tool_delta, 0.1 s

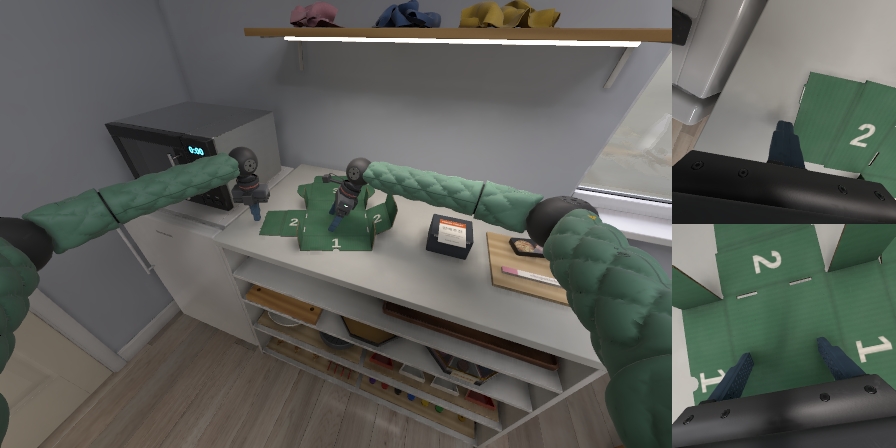R -13 543 712, -43 90 0, 0 0 100, 89. L -281 530 710, 1 100 -1, 100 -1 1, 0. Base. Head 0 38. Camera 561, 0 62 78, 100 0 0

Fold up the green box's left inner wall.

R496499512500499500501 L501501517501500500501 E500501
